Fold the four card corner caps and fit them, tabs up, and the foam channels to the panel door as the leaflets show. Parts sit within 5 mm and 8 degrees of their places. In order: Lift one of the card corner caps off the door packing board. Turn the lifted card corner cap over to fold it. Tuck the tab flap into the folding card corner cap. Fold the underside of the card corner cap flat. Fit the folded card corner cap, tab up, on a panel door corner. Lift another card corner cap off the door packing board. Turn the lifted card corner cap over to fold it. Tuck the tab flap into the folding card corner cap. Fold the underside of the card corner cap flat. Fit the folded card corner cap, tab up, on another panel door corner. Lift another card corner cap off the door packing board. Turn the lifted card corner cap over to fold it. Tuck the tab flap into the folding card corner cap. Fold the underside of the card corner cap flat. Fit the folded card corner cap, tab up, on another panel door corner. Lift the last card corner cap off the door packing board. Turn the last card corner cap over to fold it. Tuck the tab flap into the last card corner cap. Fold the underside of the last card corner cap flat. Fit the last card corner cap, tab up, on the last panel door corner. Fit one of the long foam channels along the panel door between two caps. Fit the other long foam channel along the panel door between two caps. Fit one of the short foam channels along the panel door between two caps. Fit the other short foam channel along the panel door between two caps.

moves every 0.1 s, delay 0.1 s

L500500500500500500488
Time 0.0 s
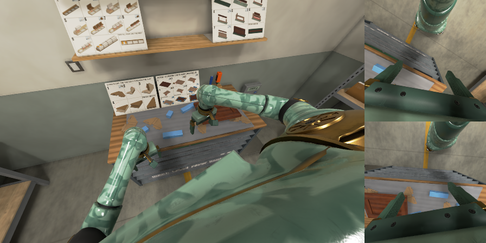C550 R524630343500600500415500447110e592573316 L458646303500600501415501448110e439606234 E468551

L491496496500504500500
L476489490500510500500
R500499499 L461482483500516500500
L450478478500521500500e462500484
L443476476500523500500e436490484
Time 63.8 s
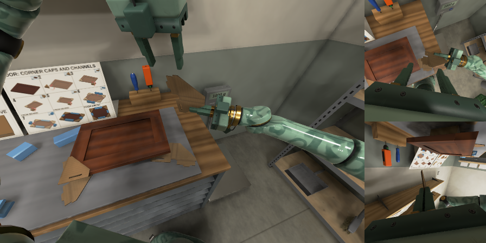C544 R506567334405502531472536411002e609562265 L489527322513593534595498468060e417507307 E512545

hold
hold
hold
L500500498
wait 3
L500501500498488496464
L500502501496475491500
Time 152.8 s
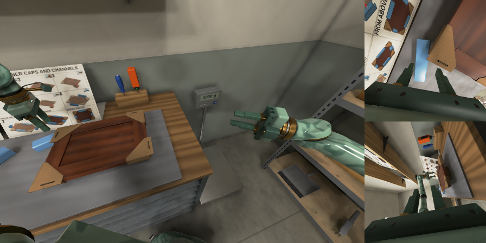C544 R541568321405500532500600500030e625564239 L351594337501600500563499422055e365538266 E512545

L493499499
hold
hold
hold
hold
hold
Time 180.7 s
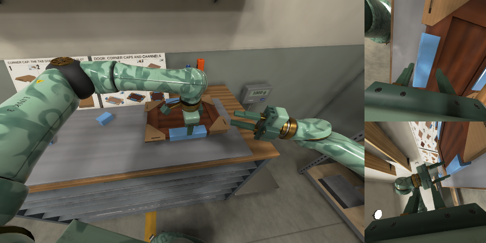C544 R541568321405500532500600500030e625564239 L505595333499599514488486598056e434533317 E512545

hold
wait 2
L483499499500499500505
L464499498499497500500
L446499498499495499500
L439499498499495499500
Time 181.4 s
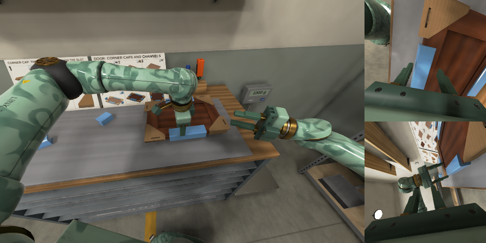C544 R541568321405500532500600500030e625564239 L492595333499599513484487598061e421533315 E512545

L434499498498494500500
L433499497498494500500
L433500497498494500500
L432500497498494500500
L432500497498494500500
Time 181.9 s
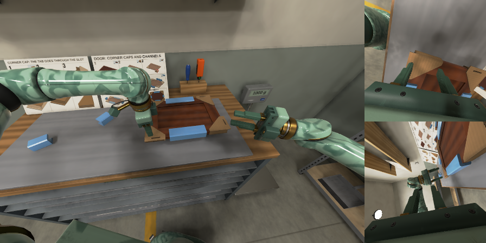C544 R541568321405500532500600500030e625564239 L458594333499599511474489596061e391534301 E512545

L432499497498494500500
L433499497498494500500
L433500497498494500500
L433500497498494500500
L432500497498494500500
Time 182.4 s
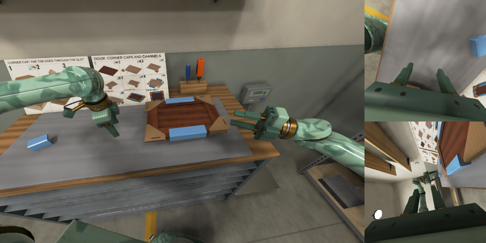C544 R541568321405500532500600500030e625564239 L424594332500600508464493593061e370538278 E512545

L433499498498494501500
L434499498498494501500
L433499497498494500500
L433499497499494500500
L433499498499494500500
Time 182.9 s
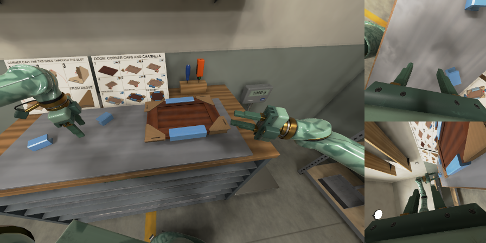C544 R541568321405500532500600500030e625564239 L389594331500600504454496589061e363539261 E512545

L434500498499494500500
L434500498499494500500
L434499498499494501500
L433499497498494501500
L436499498498495500500
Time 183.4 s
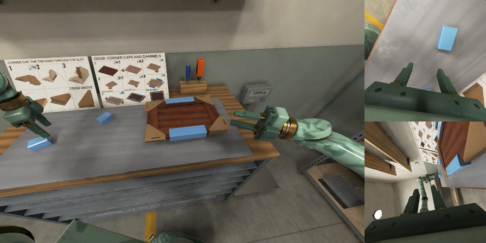C544 R541568321405500532500600500030e625564239 L355594331500600501445499584061e362539258 E512545

L445500498499495500500
L458500499500496501500
L477499500
L492499500
hold
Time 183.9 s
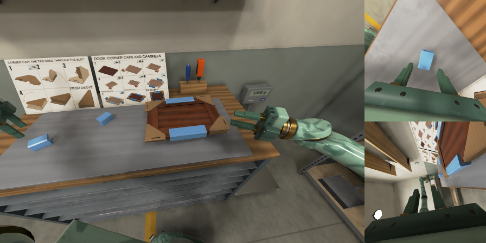C544 R541568321405500532500600500030e625564239 L337594331501600500441500581061e364539263 E512545

hold
hold
hold
hold
L501513501
L502528503
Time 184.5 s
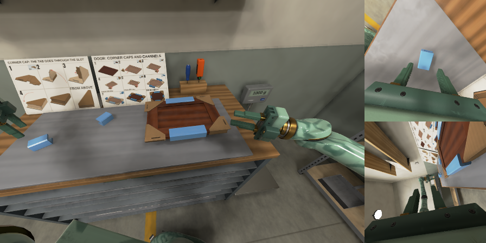C544 R540568321405500532500600500030e625564239 L337596331500600500441500581061e363539263 E512545

L502538503
L501537502
L500528501
L500516500
L500506500
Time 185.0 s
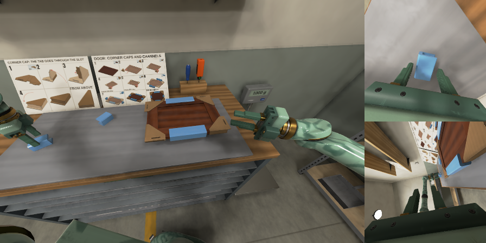C544 R541568321405500532500600500030e625564239 L337612332500600500441500581061e365541266 E512545

hold
hold
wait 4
L500500499500500500497
L500500499500500500496
L500499499500500500497
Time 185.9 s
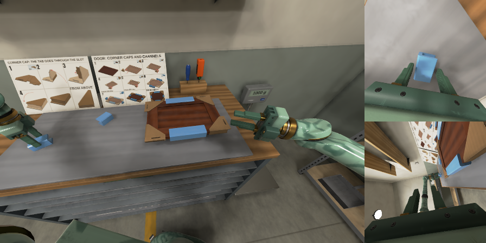C544 R541568321405500532500600500030e625564239 L337612332500600500441500581057e365542266 E512545

L500499500
L501499500500500500497
hold
L500500500500500500497
hold
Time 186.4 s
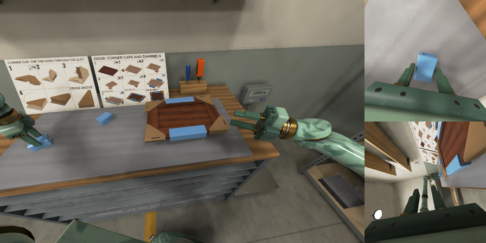C544 R541568321405500532500600500030e625564239 L337612332500600500441500581049e365542266 E512545

L500500499500500500497
L500499499
L500499499500500500497
hold
hold
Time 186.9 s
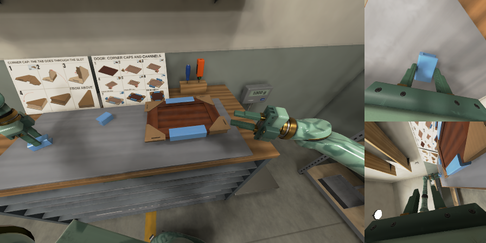C544 R541568321405500532500600500030e625564239 L337612332500600500441500581043e365542266 E512545

L500500500500500500497
hold
hold
L500492500500500500497
L500480500
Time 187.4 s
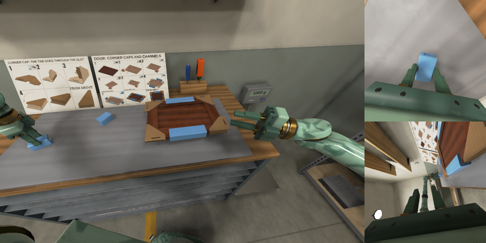C544 R541568321405500532500600500030e625564239 L337611332500600500441500581040e365541266 E512545

L500466499
L501456499
L511454500500498500497
L527462503500495500496
L545475505499492500500
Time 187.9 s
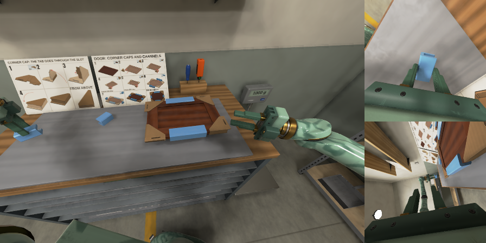C544 R541568321405500531500600500030e625564239 L345590333500600501437499578037e363539262 E512545

L557488506499490500500
L563497506500489499500
L565500506500489499500
L566500506499489499500
L567501506499489499500
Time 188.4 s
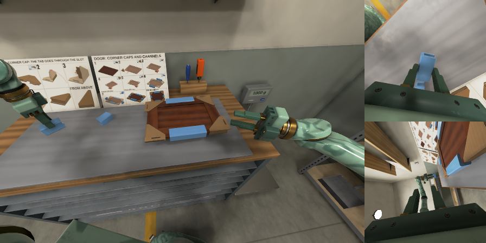C544 R541568321405500532500600500030e625564239 L373588335499600501425499566036e364538263 E512545

L567501506499489499500
L566500506500489499500
L566500505500489499500e511498528
L565500505500489499500e515495532
L566499506500489499500
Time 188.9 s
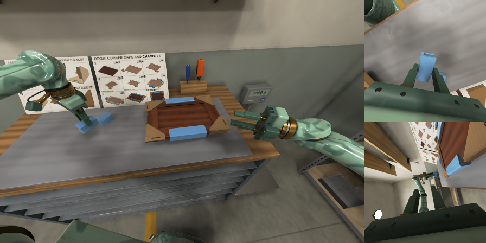C544 R541568321405500532500600500030e625564239 L407588338499600501413499549036e369538276 E512545

L566500506499489499500
L565500506499489499500
L565500505500489499500
L565500505501490499500
L564499506500490499500
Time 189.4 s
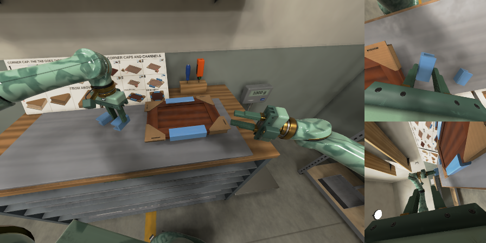C544 R540568321405500532500600500030e625564239 L441588340499600500405499531036e384536295 E512545

L565499506500489499500
L565500506500489499500
L565500506500489499500
L564499506501489499500
L564499506501489499500
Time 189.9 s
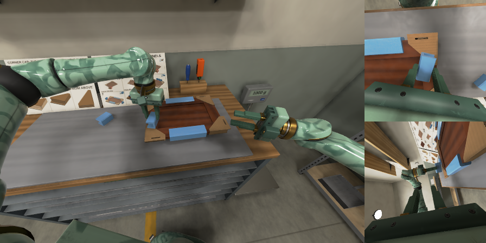C544 R540568321405500532500600500030e625564239 L474588343499600500401500512036e409533312 E512545

L564499506501489499500
L565499506500489499500
L564500506500489499500
L558500505501490499500
L549499504501492499500
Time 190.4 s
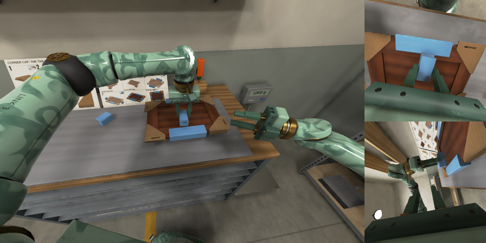C544 R540568321405500532500600500030e625564239 L507588345500600499400499492036e440531317 E512545

L532499503501495499500
hold
L502500501
hold
hold
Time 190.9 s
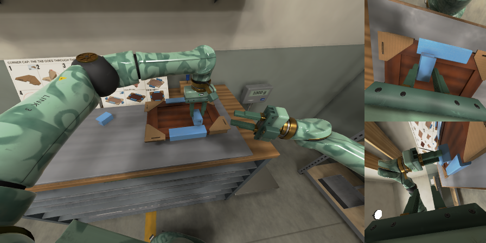C544 R541568321405500532500600500030e625564239 L515588346500600500401500487036e449531316 E512545

B501499500
B503497500
B507493500
B511489500
B514485501
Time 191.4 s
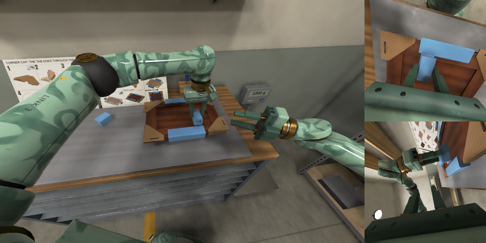C544 R541568321405500532500600500030e626564239 L515588346501600500401501488036e449531317 E512545

B517481501
B520478500
B522476500
B523475501
B524474501
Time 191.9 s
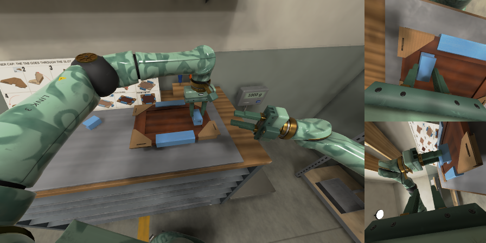C544 R540568321405500532500600500030e625564239 L515588346500600500401500488036e449531316 E512545

B525474500
B525474500
B523475501
B521477501
B519479500
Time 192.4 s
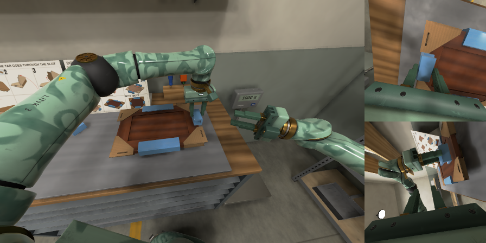C544 R540568321405500532500600500030e625564239 L515588346500600500401500488036e449531316 E512545

L500499499 B517482500
B514485501
B510489500
B506494500
hold
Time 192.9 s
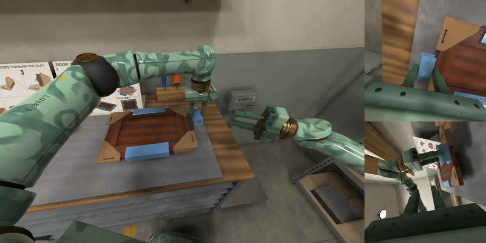C544 R540568321405500531500600500030e625564239 L515588346500600500401500488036e449531316 E512545

hold
hold
hold
L500500500
L501506500
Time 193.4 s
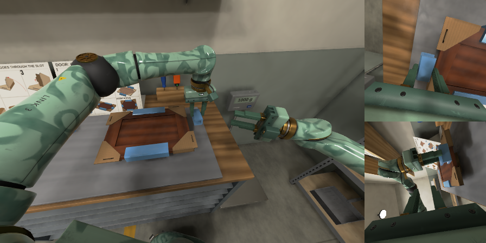C544 R540568321405500532500600500030e625564239 L515588346500600500401500488036e449531316 E512545

L501512500
L500519499
L497522499
L493519499
L490514499
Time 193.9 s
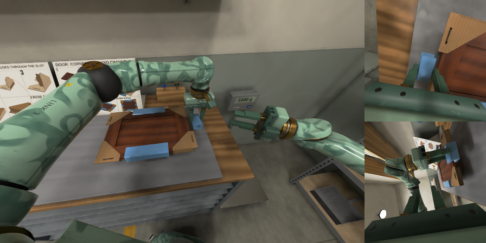C544 R540568321405500532500600500030e625564239 L515597346500600500401500488036e448536317 E512545

L489508498
L490506497
L490503498
L490501498
L490499499
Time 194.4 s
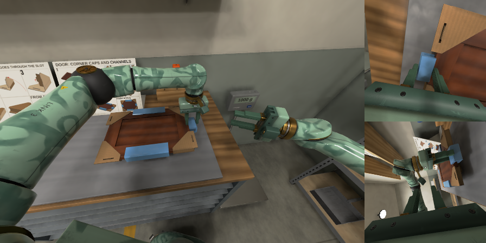C544 R541568321405500532500600500030e625564239 L509600345501600500401501488036e442537317 E512545

L491499498
L491499498
L492499498
hold
L498499500500500501500
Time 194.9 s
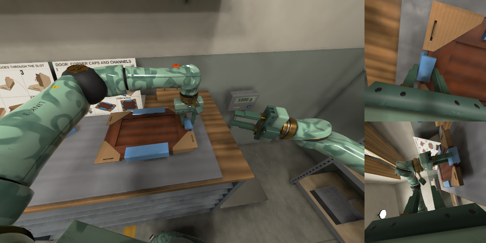C544 R541568321405500532500600500030e625564239 L505600345501600500401501488036e438537317 E512545

L500499500
hold
hold
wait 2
L500499499500500500520
hold
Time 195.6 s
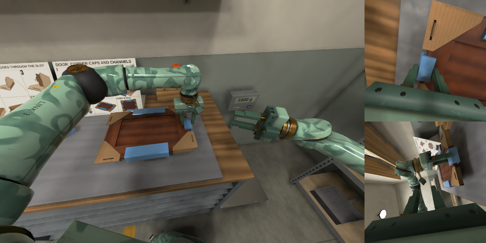C544 R540568321405500532500600500030e625564239 L505600345500600500401500488048e439537317 E512545

hold
hold
L498501500500500504500
L497503499498500511500
L495502499498500512500
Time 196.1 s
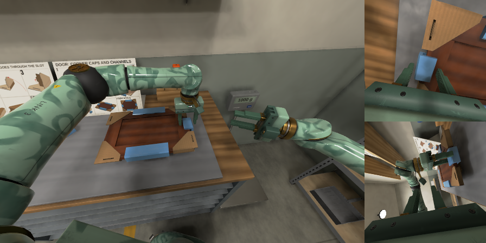C544 R541568321405500532500600500030e625564239 L505601345493600499401493488056e443536317 E512545

L494499498
L491498499
L491499499
L494499499
hold
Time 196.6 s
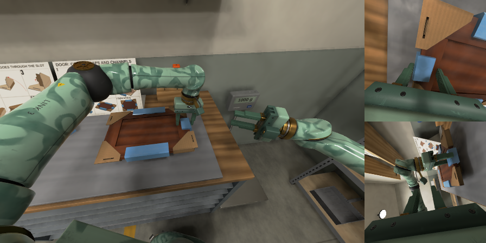C544 R541568321405500532500600500030e625564239 L501601345487599499402487488057e442535317 E512545

L500499499
L503498500
L505492500
L504483500
L502481499
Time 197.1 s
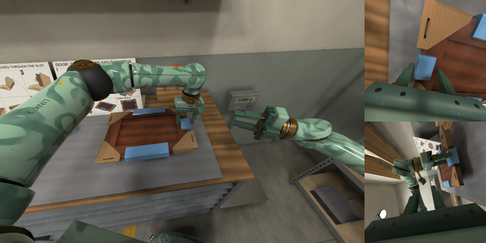C544 R540568321405500532500600500030e625564239 L503597345487599498402487488056e443533317 E512545

hold
hold
L500500500
hold
hold
hold
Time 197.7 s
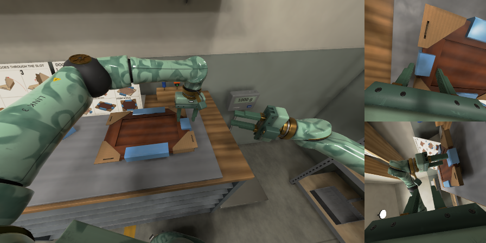C544 R540568321405500532500600500030e625564239 L503595345487599499402487488056e444532317 E512545

hold
L483500500500502500505
L465499500500504500500
L449499500500506499500
L441499499499507498500
L436499499499507498500
